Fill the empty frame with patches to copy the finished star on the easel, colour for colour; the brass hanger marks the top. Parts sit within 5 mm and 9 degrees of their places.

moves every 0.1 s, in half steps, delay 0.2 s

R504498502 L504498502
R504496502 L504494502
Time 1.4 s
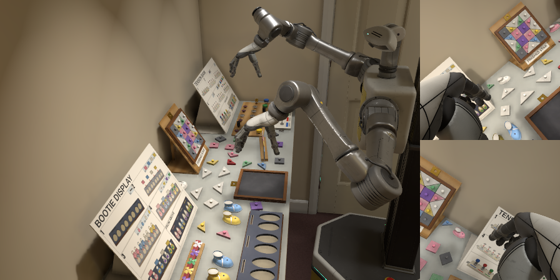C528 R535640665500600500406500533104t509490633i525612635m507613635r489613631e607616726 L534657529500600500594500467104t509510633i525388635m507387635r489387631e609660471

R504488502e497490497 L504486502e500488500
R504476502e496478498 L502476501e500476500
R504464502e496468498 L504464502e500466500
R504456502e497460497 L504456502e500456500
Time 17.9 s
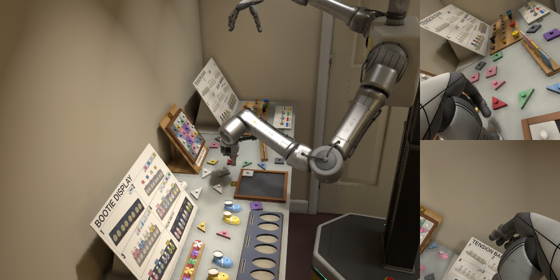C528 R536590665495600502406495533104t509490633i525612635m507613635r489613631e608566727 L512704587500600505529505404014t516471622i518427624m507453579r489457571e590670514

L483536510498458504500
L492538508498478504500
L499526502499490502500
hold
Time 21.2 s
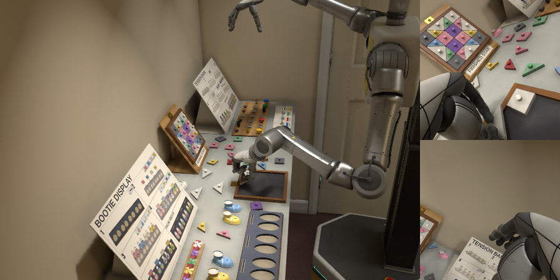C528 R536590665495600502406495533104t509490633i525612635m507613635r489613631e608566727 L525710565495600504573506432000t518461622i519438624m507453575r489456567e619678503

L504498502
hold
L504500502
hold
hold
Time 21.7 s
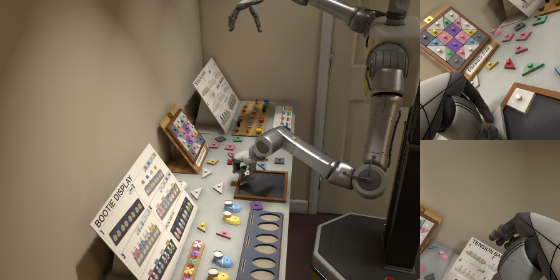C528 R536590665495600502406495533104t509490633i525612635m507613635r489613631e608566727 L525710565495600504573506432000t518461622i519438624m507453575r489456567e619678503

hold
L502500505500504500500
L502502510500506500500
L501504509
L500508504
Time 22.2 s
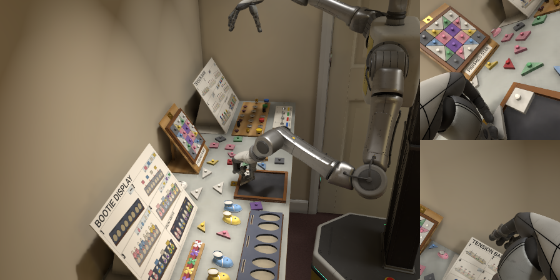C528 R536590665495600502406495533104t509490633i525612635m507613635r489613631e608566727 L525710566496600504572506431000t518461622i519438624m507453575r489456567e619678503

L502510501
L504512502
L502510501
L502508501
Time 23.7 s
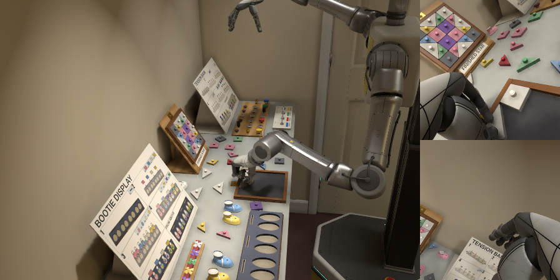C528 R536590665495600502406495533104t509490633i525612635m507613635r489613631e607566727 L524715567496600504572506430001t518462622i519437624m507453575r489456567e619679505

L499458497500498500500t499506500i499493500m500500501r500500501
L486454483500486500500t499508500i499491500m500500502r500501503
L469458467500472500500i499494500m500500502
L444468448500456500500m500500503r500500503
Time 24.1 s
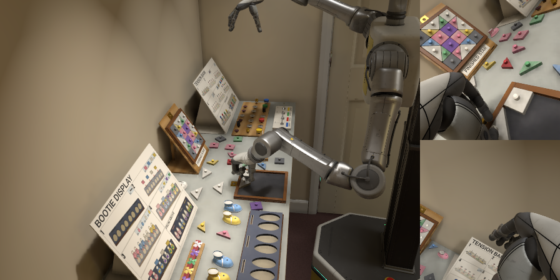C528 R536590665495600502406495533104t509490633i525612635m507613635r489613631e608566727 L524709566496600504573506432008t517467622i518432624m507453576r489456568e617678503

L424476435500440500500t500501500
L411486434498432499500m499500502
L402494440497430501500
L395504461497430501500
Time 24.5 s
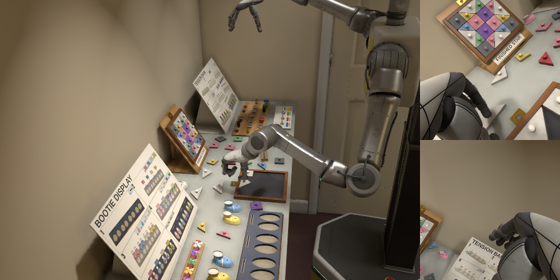C528 R536590665495600502406495533104t509490633i525612635m507613635r489613631e608566727 L510704554495600503592505462014t516471622i518428624m507453579r489456571e611680510

L393512487497432501500
L404520522497436503500
L426526546497444503500
L457532545497462503500
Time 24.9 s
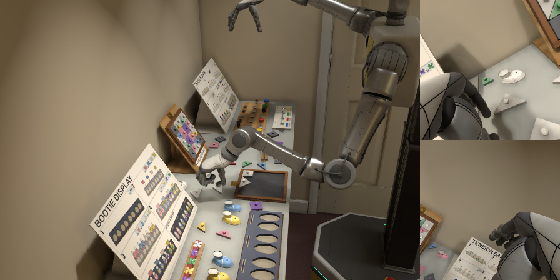C528 R536590665495600502406495533104t509490633i525612635m507613635r489613631e608566727 L487706547496600501599504511014t516471622i518428624m506453580r489456571e594681529

L481534529495480502500
L496522514497492503500
hold
L504500502
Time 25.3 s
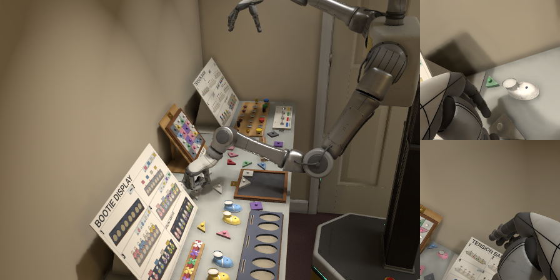C528 R536590666495600502406495533104t509490633i525612635m507613635r489613631e608566727 L479713554496600498594504535014t516471622i518428624m506453580r489456571e589681541

hold
hold
hold
L502496501
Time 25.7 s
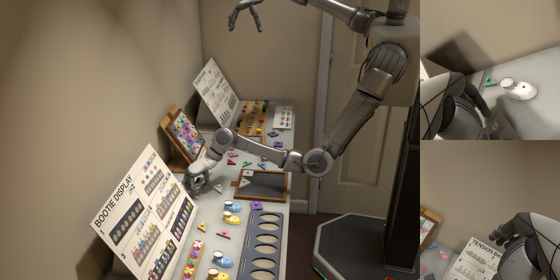C528 R536590665495600502406495533104t509490633i525612635m507613635r489613631e608566727 L479713555495600498594505535014t516471622i518428624m506453580r489456571e589682541

hold
L501496498
hold
hold
hold
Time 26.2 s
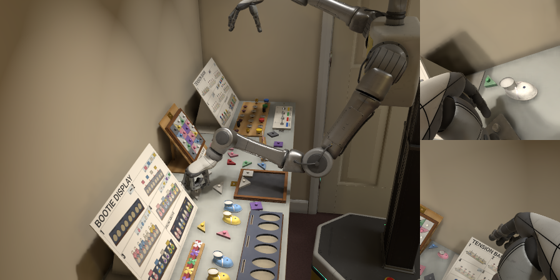C528 R536590665495600502406495533104t509490633i525612635m507613635r489613631e608566727 L478713554495600498594505535014t516471622i518428624m506453580r489456571e589681541

L501506503t501496500i501504500
L501514503t501495500i501505500
L501516503t501495500i501506500
L502512501t501495500i500506500
Lt501495500i500506500
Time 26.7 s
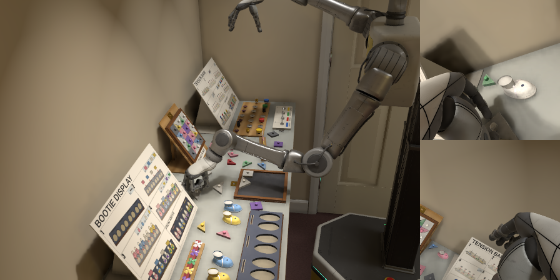C528 R536590665495600502406495533104t509490633i525612635m507613635r489613631e608566727 L478716555495600498594505535008t517467622i519432624m506453580r489456571e589682542

Lt501495500i501506500
Lt501495500i501506500
L502500501t500499500i500503500
Lt500497499i500503498r500500499
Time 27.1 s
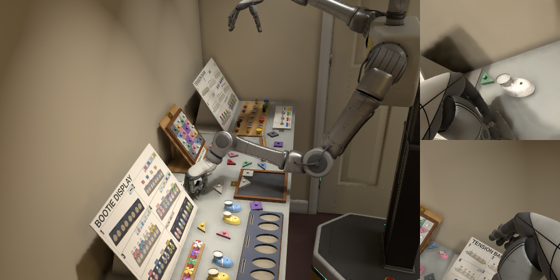C528 R536590665495600502406495533104t509490633i525612635m507613635r489613631e608566727 L478716555495600498594506535000t518462623i519438625m506453579r489456571e589682542

Lt500495498i500504497m500500497r500500497
hold
Lm500500497r500500497
L504494502i501504499m500500497r500500497
L504474502m500500497r500500497
L506452501500502500500t500496499i500503499m500500497r500499497
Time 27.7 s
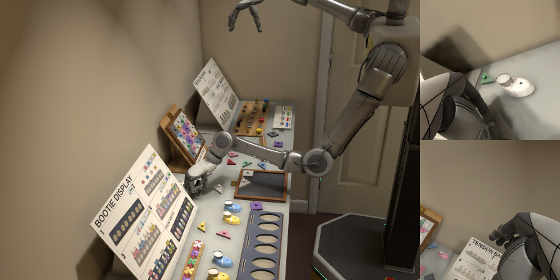C528 R536590665495600502406495533104t509490633i525612635m507613635r489613631e608566727 L478717555495600498594505535000t518461622i519439623m507453576r489456567e589682542

L523444497500516500500t500497499r500499499
L544450493500532500500
L570460489500550500500m500500501r500500501
L591472485500566500500
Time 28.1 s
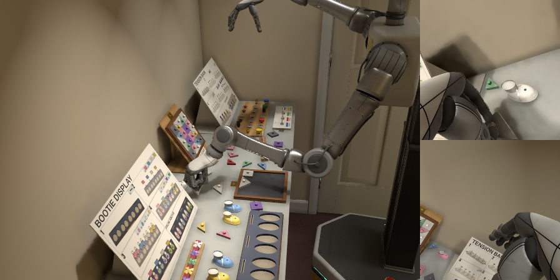C528 R535590665495600502406495533104t509490633i525612635m507613635r489613631e608566727 L481708554495600498596506527000t518461622i519438624m507453573r489455565e592682536

L601484482501576498500m500500502r500501501
L605492484501578498500i500503499
L605498484501578498500r500500501
L605500484503578497500
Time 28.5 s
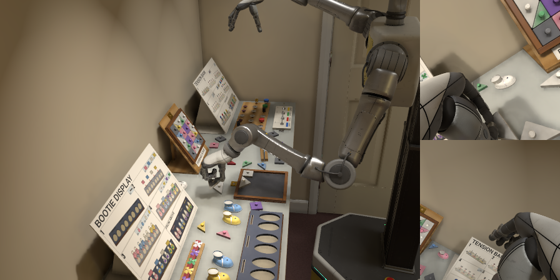C528 R536590665495600502406495533104t509490633i525612635m507613635r489613631e608566727 L500703551494600500598506479000t518461622i519438624m507453574r489456566e608681513

L605502484503576497500
L604506486503576497500m500500501
L597512487502572496500
L584518488501562498500r500500501
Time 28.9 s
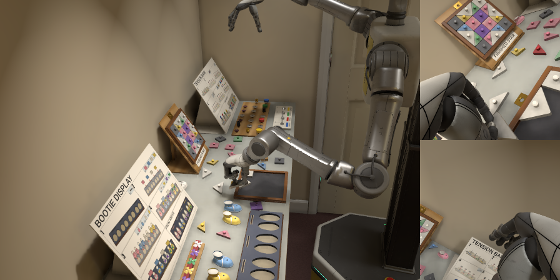C528 R536590665495600502406495533104t509490633i525612635m507613635r489613631e608566727 L522704548495600503571505430000t518461622i519438624m507453575r489456566e622669492

L558522492503542499500
L532524496503522497500
L512514497
L505504498
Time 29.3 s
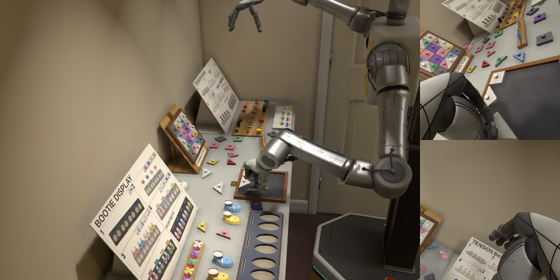C528 R536590665495600502406495533104t509490633i525612635m507613635r489613631e608566727 L537708546496600505540506409000t518461622i519438624m507453575r489456567e626663485

hold
hold
L503506503500506500500e490506509
L501512507500512500500e484508511
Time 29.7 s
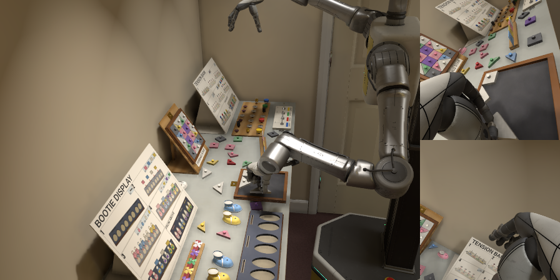C528 R536590665495600502406495533104t509490633i525612635m507613635r489613631e608566727 L538710545498600505539506408000t518461622i519438624m507453575r489456567e626662485

L500514504
L501514503
L502512501
L503508499
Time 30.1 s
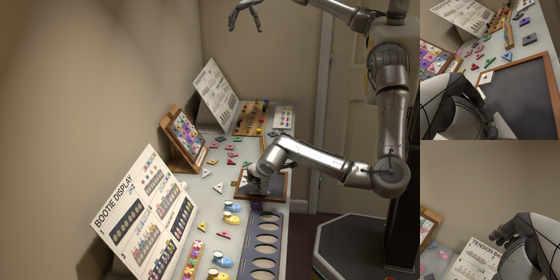C528 R535590665495600502406495533104t509490633i525612635m507613635r489613631e608566727 L537713546498600506534506406000t518461622i519438624m507453575r489456567e625664487

L503506499
L503504499
hold
hold
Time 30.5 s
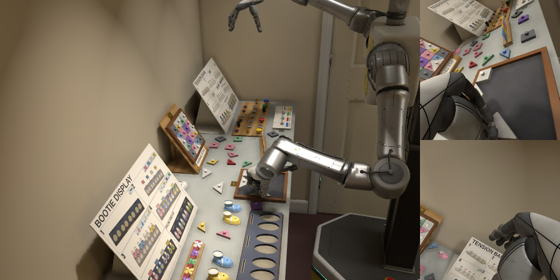C528 R536590665495600502406495533104t509490633i525612635m507613635r489613631e608566727 L537715546498600506534506406000t518461622i519438624m507453575r489456567e625664487

Lt500498500i501502499
L502498501t500499500i500501500
Lt500501500i500499500
hold
Lt500501500i500499500
L502494501t500501500i500499500
L502476501t499503500i499496500
L498458504t499507500i499493500m500500501r500500501
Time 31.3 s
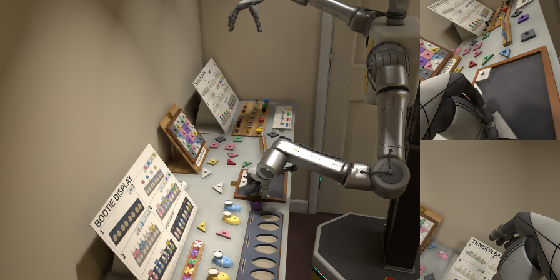C528 R536590665495600502406495533104t509490633i525612635m507613635r489613631e608566727 L537715546498600506534506406001t517463622i519437624m507453575r489456567e625664487

L482452512500498500500t499508500i499492500m500500502r500501502
L461458520500494500500t499505500m500500502r500501503
L433468530500490500500m500500502
L412478538500486500500m500500503
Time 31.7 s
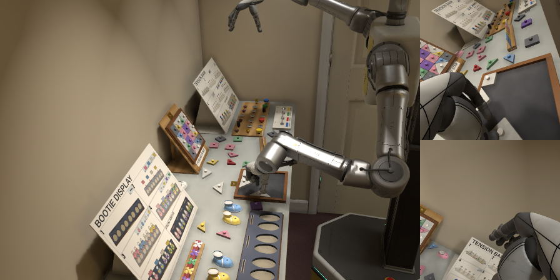C528 R536590665495600502406495533104t509490633i525612635m507613635r489613631e608566727 L534707547498600506535506406013t516470622i518429624m507453577r489456569e620662487

L402492545499486502500r500500501
L402506545499486502500
L408518541499486502500e425520568
L421526536499486502500e439522567
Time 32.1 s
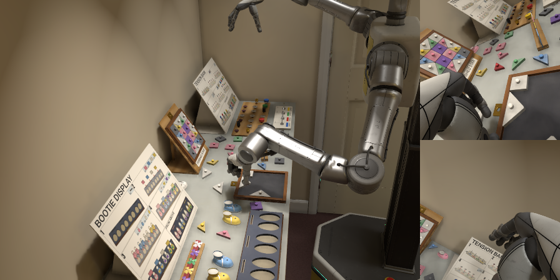C528 R535590665495600502406495533104t509490633i525612635m507613635r489613631e608566727 L515704555498600505543505410014t516471622i518427624m507453580r489457571e603663497

L450532526
L474534515498496504500
L493524506
hold
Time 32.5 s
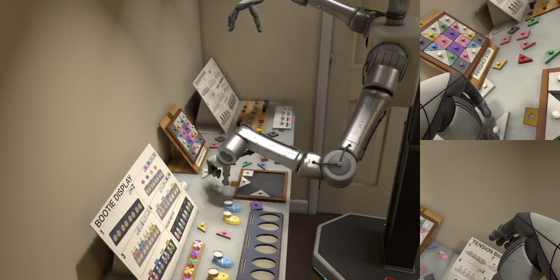C528 R535590665495600502406495533104t509490633i525612635m507613635r489613631e608566727 L500711562498600505550505414014t516471622i518427624m507453580r489457571e594667507

hold
hold
L499506502t500498500i500503500
L499516502t501495500i501506500
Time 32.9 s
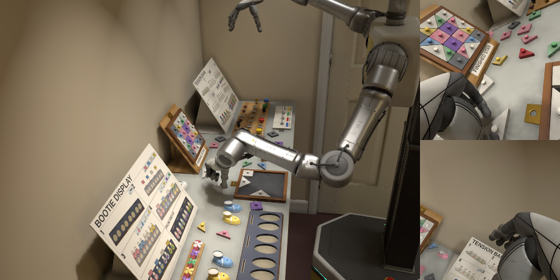C528 R536590665495600502406495533104t509490633i525612635m507613635r489613631e608566727 L500713562497600505550505414014t516471622i518427624m507453580r489457571e594668507

L502516501t501495500
L502512501t501495500i501506500
L504506502t501495500i500506500
L504500502t501495500i500506500
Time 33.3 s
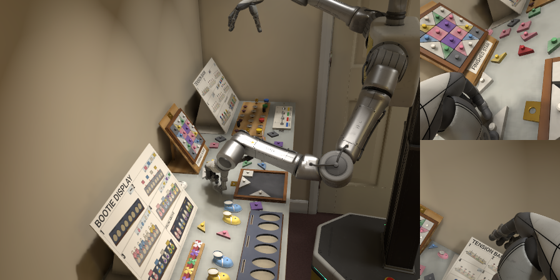C528 R536590665495600502406495533104t509490633i525612635m507613635r489613631e608566727 L499716562497600505550505414007t517466622i519433624m507453580r489457571e594669509

Lt501495500i500506500
Lt500499500i501506500
Lt500497499i500503498
Lt501495498i501504497m500500497r500500497
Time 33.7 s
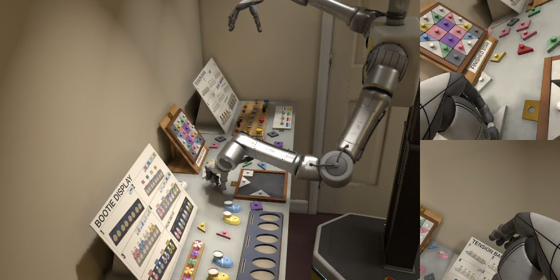C528 R536590665495600502406495533104t509490633i525612635m507613635r489613631e608566727 L499716562497600505550506414000t517463623i519439625m507453580r489457571e594669509

Lt501494498
Lt501494498i501505498m500500496r500500497
L502496501m500500497r500500497
L504474502t500495499i500504499m500500497r500500497
L508452501t500496499i500503499m500500497r500499498
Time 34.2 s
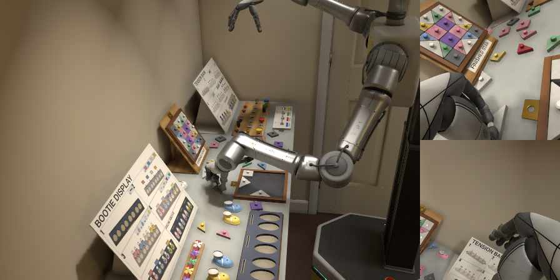C528 R536590665495600502406495533104t509490633i525612635m507613635r489613631e608566727 L500717562497600505550505414000t518461622i519439624m507453576r489457568e594669509

L527444498
L554450497m500499500
L587462496500504500500m500500501
L611472495t500497499r500500501
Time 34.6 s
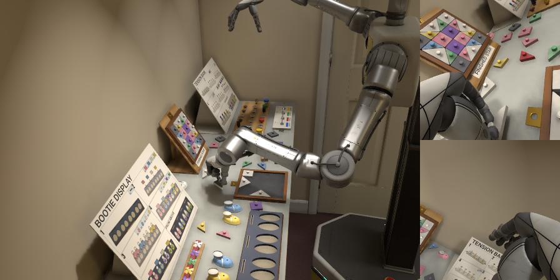C528 R535590665495600502406495533104t509490633i525612635m507613635r489613631e608566727 L503708562497600504551505414000t518461622i519438624m507453573r489456565e597666503

L622484494501506498500m500500501
L624496495501506498500m500500501e591506461
L626504495501506498500e597508467
L626508495501506498500e600502469
